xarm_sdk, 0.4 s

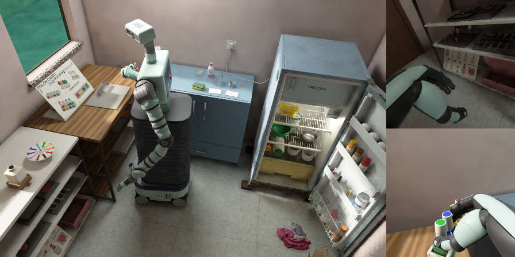R 322 -467 934, 57 -61 -55, -63 -75 18, 39, tips 13 13 105, 19 66 106, 5 64 105. L 202 412 552, 35 -32 -88, -62 -79 4, 37, tips 13 -14 104, 17 -64 105, 4 -64 105. Base. Camera -283 1532 2125, 2 -74 -67, -100 -6 3
right.set_servo_cartesian([321.8, -467.4, 934.4, 161.8, -54.3, -24.9])
right.set_gripper_position(411)
right.move_thumb(13.2, 13.1, 104.7)
right.move_index(19.2, 65.5, 105.6)
right.move_middle(4.9, 63.8, 105.5)
left.set_servo_cartesian([202.4, 411.7, 552.0, 177.2, -27.9, -36.8])
left.set_gripper_position(394)
left.move_thumb(12.8, -14.3, 104.2)
left.move_index(17.5, -64.1, 104.8)
left.move_middle(3.8, -64.3, 104.9)
base.move(0.0, 0.0, 0.0)

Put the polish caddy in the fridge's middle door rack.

right.set_servo_cartesian([317.5, -475.3, 936.3, 161.3, -54.6, -27.9])
right.set_gripper_position(251)
right.move_thumb(13.6, 33.3, 100.5)
right.move_index(18.4, 55.3, 104.2)
right.move_middle(4.4, 54.0, 102.7)
left.set_servo_cartesian([202.3, 411.7, 552.0, 177.2, -28.0, -36.8])
left.set_gripper_position(393)
left.move_thumb(12.8, -14.8, 104.1)
left.move_index(17.4, -63.8, 104.9)
left.move_middle(3.9, -63.6, 104.9)
base.move(-0.1, 0.0, 0.0)
